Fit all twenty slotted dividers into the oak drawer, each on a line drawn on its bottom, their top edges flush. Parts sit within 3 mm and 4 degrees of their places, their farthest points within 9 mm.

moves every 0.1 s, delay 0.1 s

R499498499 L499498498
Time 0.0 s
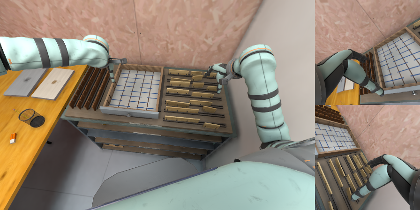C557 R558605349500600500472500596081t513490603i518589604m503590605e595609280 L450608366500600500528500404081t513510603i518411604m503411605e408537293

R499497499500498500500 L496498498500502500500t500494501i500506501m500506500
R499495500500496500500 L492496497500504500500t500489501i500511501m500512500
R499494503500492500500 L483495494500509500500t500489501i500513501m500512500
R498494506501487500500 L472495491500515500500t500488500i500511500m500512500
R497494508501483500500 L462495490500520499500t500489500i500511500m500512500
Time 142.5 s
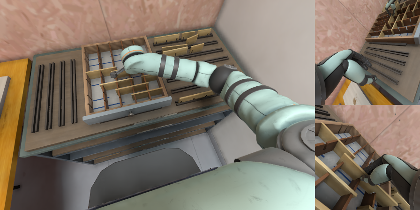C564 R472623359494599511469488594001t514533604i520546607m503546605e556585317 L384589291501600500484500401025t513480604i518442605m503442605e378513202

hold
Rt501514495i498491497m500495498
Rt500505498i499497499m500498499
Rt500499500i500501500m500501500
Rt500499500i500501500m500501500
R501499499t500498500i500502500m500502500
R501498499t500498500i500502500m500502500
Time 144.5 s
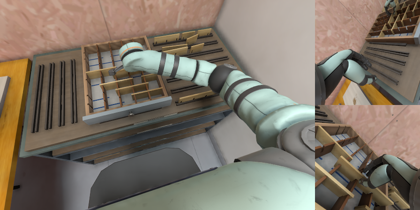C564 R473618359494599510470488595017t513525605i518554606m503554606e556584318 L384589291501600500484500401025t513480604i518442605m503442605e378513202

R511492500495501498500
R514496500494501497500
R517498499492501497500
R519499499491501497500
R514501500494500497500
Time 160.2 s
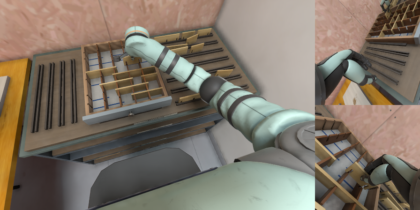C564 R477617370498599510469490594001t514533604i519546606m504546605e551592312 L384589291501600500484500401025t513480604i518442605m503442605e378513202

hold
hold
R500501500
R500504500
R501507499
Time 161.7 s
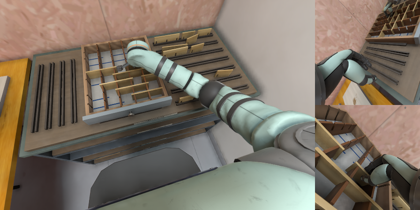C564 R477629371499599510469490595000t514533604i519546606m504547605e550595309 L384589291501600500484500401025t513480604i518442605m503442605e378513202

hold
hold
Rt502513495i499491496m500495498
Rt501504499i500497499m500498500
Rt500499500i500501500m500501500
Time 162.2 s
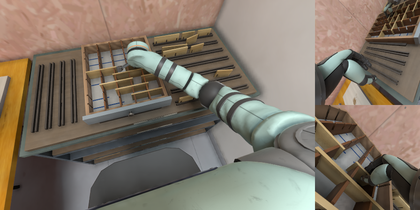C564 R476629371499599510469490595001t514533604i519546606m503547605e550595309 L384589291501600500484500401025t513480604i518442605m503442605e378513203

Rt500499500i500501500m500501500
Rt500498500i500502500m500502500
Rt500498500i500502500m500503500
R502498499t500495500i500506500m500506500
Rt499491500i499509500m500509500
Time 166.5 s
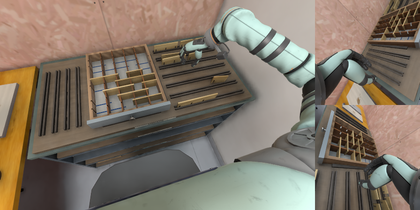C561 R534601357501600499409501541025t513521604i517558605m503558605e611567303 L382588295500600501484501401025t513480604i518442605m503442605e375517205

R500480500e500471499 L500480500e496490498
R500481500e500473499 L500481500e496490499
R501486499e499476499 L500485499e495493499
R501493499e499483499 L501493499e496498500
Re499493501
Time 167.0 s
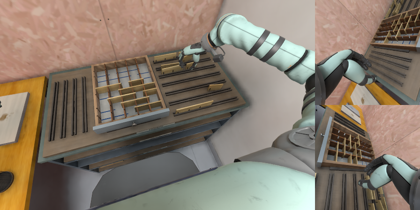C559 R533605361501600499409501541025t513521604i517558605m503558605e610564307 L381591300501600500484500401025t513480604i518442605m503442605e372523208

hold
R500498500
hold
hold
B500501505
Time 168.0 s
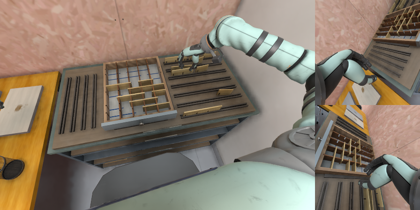C560 R533605361501600499409501541025t513521604i517558605m503558605e612564304 L381591299500600500484500401025t513480604i518442605m503442605e372523210

B503509567
B503509572
B504510575
B504510575
B504510573
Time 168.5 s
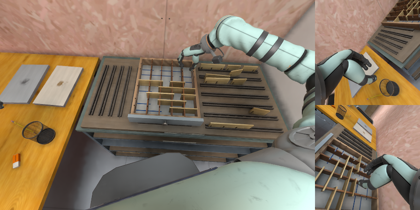C560 R533605361501600499409501541025t513521604i517558605m503558605e610564307 L381591299500600500484500401025t513480604i518442605m503442605e372523208

B503509569
L501498499 B503508563
B503507554
B502506544
B502504533
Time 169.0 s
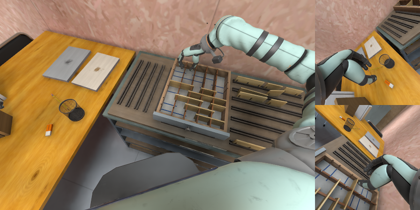C560 R533605361501600499409501541025t513521604i517558605m503558605e611564307 L381591299500600500484500401025t513480604i518442605m503442605e373523208

B501502521
B500501509
hold
hold
hold
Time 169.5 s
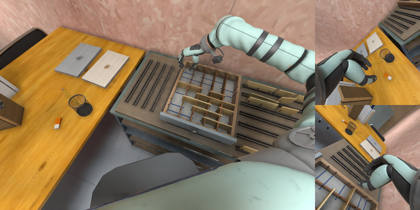C560 R533605361501600499409501541025t513521604i517558605m503558605e610564307 L381591299500600500484500401025t513480604i518442605m503442605e372523208

hold
hold
R506500496500498500500
R515502491500495500500
R527504484500492500500
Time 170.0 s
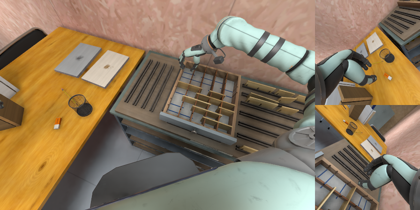C560 R536605359501600499407501537025t513521604i517558605m503558605e613563304 L381591299500600500484500401025t513480604i518442605m503442605e373523208

R538506478500488500500
R547508474500485501500
R552510471500484501500
R553510470500483500500
R553510470499482499500
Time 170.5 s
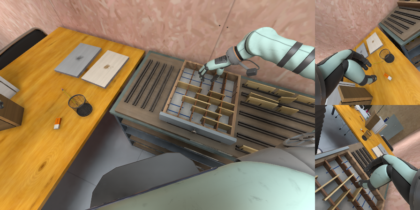C559 R561611346500600500401500511025t513521604i517558605m503558605e625556287 L381591300500600500484500401025t513480604i518442605m503442605e372523208

R553511470499483499500
R553511470500483500500e511489473
R554510470500483500500
R554510469499483500500
R553510469499482499500
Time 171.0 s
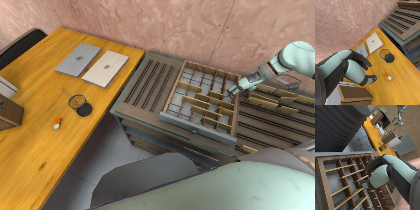C559 R587616332500600500402500482025t513521604i517558605m503558605e631551275 L381591300500600500484500401025t513480604i518442605m503442605e372524208

R553510470500482499500
R554511470500483499500
R554510470499483499500
R553510469499482499500
R553510469500482499500
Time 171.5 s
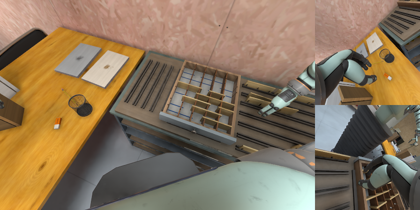C559 R616623316499600500413500451025t513521604i517558605m503558605e633549265 L381591300500600500484500401025t513480604i518442605m503442605e372524208

R553511470500483499500
R553511470500483499500
R553513470499483499500
R552515470499483499500
R547519473500484498500
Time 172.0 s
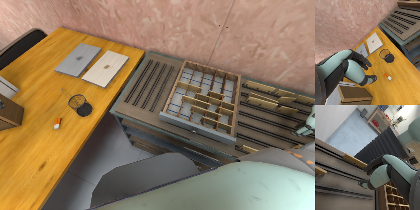C559 R645630300499600500433499426025t513521604i517558605m503558605e633554260 L381591300500600500484500401025t513480604i518442605m503442605e372524208

R541522476500486498500
R530524482499490499500
R519523488499494499500
R509518494500497498500
R503512498500498498500
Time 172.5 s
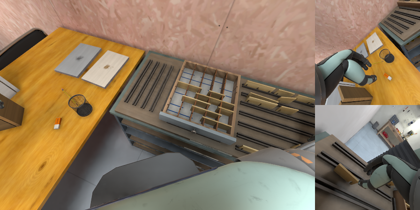C559 R662643291499600500448500415025t513521604i517558605m503558605e630569262 L381591300500600500484500401025t513480604i518442605m503442605e372524208

R500506499
hold
hold
hold
R500503499t500505500i500497500m500496500
R500508499
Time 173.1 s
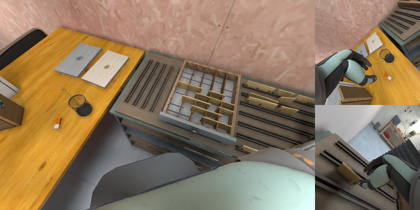C559 R662645290500600500449500414024t513521604i517558605m503558605e630571263 L381591300500600500484500401025t513480604i518442605m503442605e372524208

R499511500i500496500m500496500
R499512500t500504500i500496500m500496500
R499510500t500504500i500496500m500496500
R500506500t500504500i500496500m500496500
R500503499t500504500i500496500m500496500
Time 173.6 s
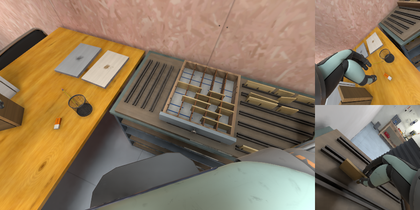C559 R662651290500600500449500414011t513528604i517552605m503551605e627576266 L381591300500600500484500401025t513480604i518442605m503442605e372524208

R500501499500501500500t500504500i500496500m500496500
Rt500504500i500496500m500495500
Rt500504500i500496500m500495500
Rt500499500i500495500m500501500
Rt500506498i500498499m500499499
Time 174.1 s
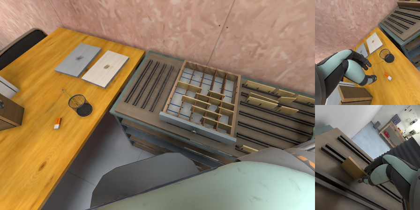C559 R662652290500600500448500415004t513531605i517547605m503546606e627576266 L381591300500600500484500401025t513480604i518442605m503442605e372524208

Rt501513495i500495497m500497498
Rt502520492i499491495m501494497
Rt502519492i499489495m501493497
hold
R499498500
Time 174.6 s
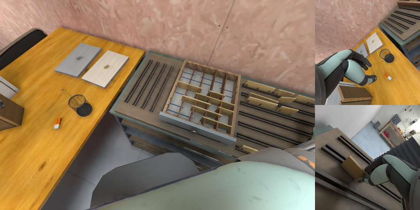C559 R662652290500600500448500415001t513533604i517547605m504547605e627576266 L381591300500600500484500401025t513480604i518442605m503442605e372524208

R498498500
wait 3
Rt503517493
hold
Rt502517493
hold
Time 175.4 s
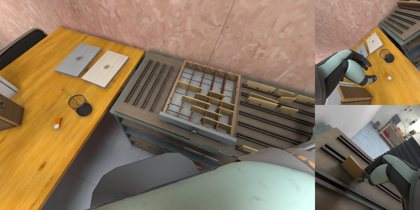C559 R662652291500600500448500415001t513533604i517547605m504546605e627576266 L381591300500600500484500401025t513480604i518442605m503442605e372524208

hold
Rt501517493
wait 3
R500493500500498500500
R500486499500497500500
R500475499500498500500
R500466499500498500500
R498463500500500500500
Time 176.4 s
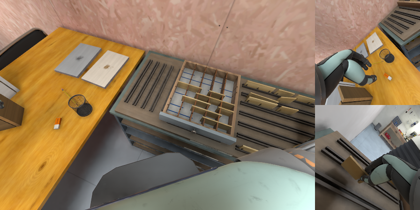C559 R662644291500600500451500413001t513533604i517547605m504546605e630568261 L381591300500600500484500401025t513480604i518442605m503442605e372524208

R495464504500503501500
R486469514500510501500
R477476524501518500500
R471484531501525500500
R466490536500528501500
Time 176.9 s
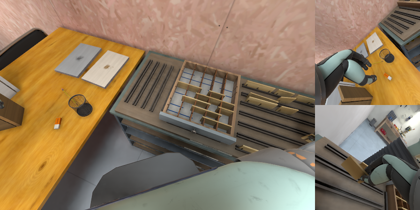C559 R656630297501600501439501421001t513533604i517547605m504546605e633557261 L381591300500600500484500401025t513480604i518442605m503442605e372524208

R464494539501529501500
R464497539501530501500
R464499539501531501500e497516502
R464500539502530501500e497522499
R464500539502530501500
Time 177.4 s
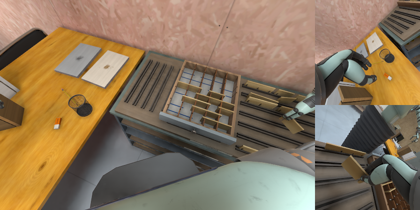C559 R635627319501600501405501469001t513533604i517547605m504546605e632561266 L381591300500600500484500401025t513480604i518442605m503442605e372524208

R464499539501530501500
R464500539501530501500
R464500540502531501500
R464500540502530501500
R464500539502530501500
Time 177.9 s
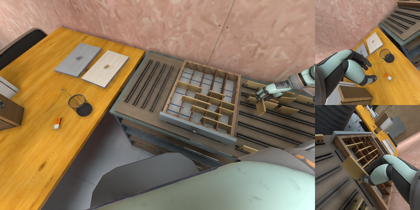C559 R615628341501600501403501525001t513533604i517547605m504546605e630565269 L381591300500600500484500401025t513480604i518442605m503442605e372524208

R464499539502530501500e497500512
R464499539503530501500
R464500539502530500500
R464500539502530501500
R464499540503530501500
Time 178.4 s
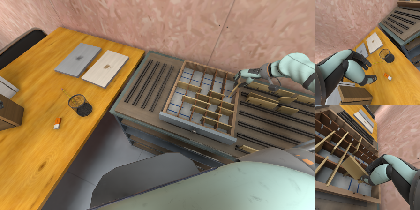C559 R596629362501600501431500573001t513533604i517547605m504546605e627563280 L381591300500600500484500401025t513480604i518442605m503442605e372523208

R464498540502530501500
R463498540502530501500e477525531
R463499540503530501500e470534531
R464499540503530501500
R464499540503529501500
